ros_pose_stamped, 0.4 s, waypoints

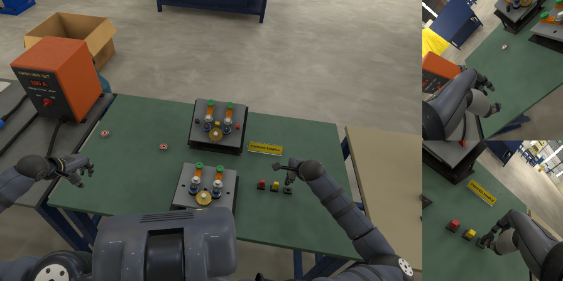R 576 -307 100, 0 0 -100, 100 -4 0, 2, tips 15 33 124, 16 57 126, 6 44 67, -10 40 59, -21 40 54. L 411 409 173, 1 0 -100, -98 17 -1, 17, tips 15 -25 125, 15 -69 126, 7 -43 74, -10 -40 66, -21 -39 59. Base. Camera -34 -47 938, 67 6 -74, 13 -99 4
right_pose: {position: {x: 0.5761, y: -0.3066, z: 0.0997}, orientation: {x: 0.719, y: 0.695, z: -0.001, w: 0.002}}
right_gripper: {position: 0.0021}
right_thumb: {thumb_x: 0.0145, thumb_y: 0.0332, thumb_z: 0.1243}
right_index: {index_x: 0.0159, index_y: 0.0568, index_z: 0.1260}
right_middle: {middle_x: 0.0064, middle_y: 0.0439, middle_z: 0.0671}
right_ring: {ring_x: -0.0095, ring_y: 0.0405, ring_z: 0.0590}
right_little: {little_x: -0.0213, little_y: 0.0403, little_z: 0.0539}
left_pose: {position: {x: 0.4111, y: 0.4086, z: 0.1730}, orientation: {x: -0.643, y: 0.766, z: -0.001, w: 0.003}}
left_gripper: {position: 0.0168}
left_thumb: {thumb_x: 0.0150, thumb_y: -0.0245, thumb_z: 0.1246}
left_index: {index_x: 0.0153, index_y: -0.0693, index_z: 0.1256}
left_middle: {middle_x: 0.0066, middle_y: -0.0432, middle_z: 0.0740}
left_ring: {ring_x: -0.0098, ring_y: -0.0401, ring_z: 0.0656}
left_little: {little_x: -0.0210, little_y: -0.0392, little_z: 0.0592}
base: {forward: 0.0000, left: 0.0000, turn_left: 0.000}

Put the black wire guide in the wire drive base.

right_pose: {position: {x: 0.5597, y: -0.2115, z: 0.1260}, orientation: {x: 0.719, y: 0.695, z: -0.002, w: 0.001}}
right_gripper: {position: 0.0002}
right_thumb: {thumb_x: 0.0174, thumb_y: 0.0482, thumb_z: 0.1193}
right_index: {index_x: 0.0189, index_y: 0.0424, index_z: 0.1199}
right_middle: {middle_x: 0.0064, middle_y: 0.0440, middle_z: 0.0631}
right_ring: {ring_x: -0.0105, ring_y: 0.0420, ring_z: 0.0560}
right_little: {little_x: -0.0213, little_y: 0.0413, little_z: 0.0519}
left_pose: {position: {x: 0.4112, y: 0.4089, z: 0.1728}, orientation: {x: -0.643, y: 0.766, z: -0.001, w: 0.003}}
left_gripper: {position: 0.0169}
left_thumb: {thumb_x: 0.0152, thumb_y: -0.0244, thumb_z: 0.1247}
left_index: {index_x: 0.0159, index_y: -0.0694, index_z: 0.1256}
left_middle: {middle_x: 0.0066, middle_y: -0.0433, middle_z: 0.0742}
left_ring: {ring_x: -0.0098, ring_y: -0.0398, ring_z: 0.0655}
left_little: {little_x: -0.0209, little_y: -0.0399, little_z: 0.0585}
